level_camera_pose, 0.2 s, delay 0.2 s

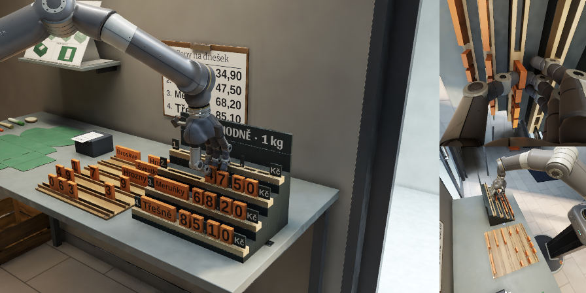R -35 496 1170, 10 99 14, 57 -17 80, 8, tips 0 -1 171, 30 39 178, 0 30 179, -30 37 178. Camera 1517, 0 34 94, 100 0 0
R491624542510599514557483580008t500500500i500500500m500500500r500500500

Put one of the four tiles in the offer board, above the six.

R491626542510599514557483580009t500497501i500500501m500503500
